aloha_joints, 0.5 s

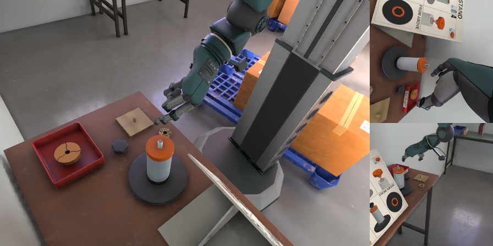R joints -7 60 123 -58 -55, 561 43 981, 51 -44 -74, 67 75 2, 48, tips 15 3 124, 15 90 126, 6 43 73. Torso joints 881. Camera 749 328 1329, -43 -49 -76, -83 55 12
[-0.124, 1.054, 2.144, -1.007, -0.968, 0.50, 0.015, 0.003, 0.124, 0.015, 0.090, 0.126, 0.006, 0.043, 0.073, 0.881]

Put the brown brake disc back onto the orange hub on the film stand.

[-0.050, 1.387, 2.029, -1.283, -1.044, 0.51, 0.015, 0.003, 0.124, 0.015, 0.090, 0.126, 0.006, 0.043, 0.073, 0.881]
